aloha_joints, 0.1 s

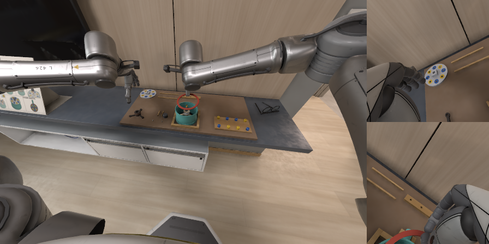R joints 105 33 -92 103 66 -74 99, 666 71 143, 0 0 -100, 100 0 0, 0, tips 18 43 123, 19 61 124, 7 48 69, -11 46 61. L joints 77 84 -68 132 63 -80 85, 596 320 168, 0 0 -100, -96 -27 0, 104, tips 7 22 127, 25 -124 128, 6 -125 128, -11 -125 124. Torso joints 540. Base. Head 9 45. Camera 136 14 481, 69 11 -71, 15 -99 0
[1.339, 1.472, -1.184, 2.306, 1.100, -1.404, 1.483, 1.00, 0.007, 0.022, 0.127, 0.025, -0.124, 0.128, 0.006, -0.125, 0.128, -0.011, -0.125, 0.124, 1.830, 0.569, -1.606, 1.802, 1.152, -1.286, 1.734, 0.00, 0.018, 0.043, 0.123, 0.019, 0.061, 0.124, 0.007, 0.048, 0.069, -0.011, 0.046, 0.061, 0.540, 0.000, 0.000, 0.000, 0.154, 0.789]

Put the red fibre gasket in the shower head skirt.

[1.339, 1.473, -1.183, 2.307, 1.099, -1.403, 1.483, 1.00, 0.007, 0.023, 0.127, 0.025, -0.125, 0.128, 0.006, -0.124, 0.128, -0.011, -0.125, 0.125, 1.829, 0.570, -1.605, 1.802, 1.153, -1.285, 1.731, 0.00, 0.018, 0.049, 0.121, 0.019, 0.056, 0.122, 0.007, 0.048, 0.069, -0.011, 0.045, 0.061, 0.540, 0.000, 0.000, 0.000, 0.154, 0.789]
